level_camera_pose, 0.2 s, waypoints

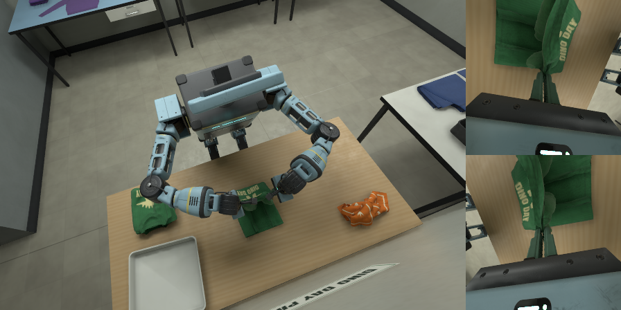R -43 964 279, 13 95 27, 35 21 -91, 6. L 120 968 333, -26 96 14, -30 -22 93, 4. Base. Camera 1131, -6 87 49, 100 7 0
R489741320513595527535521409006 L530742333474596514470478593004 B500500500

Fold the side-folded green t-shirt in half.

R491747313513595529535523409007 L532749327474595516470477593007
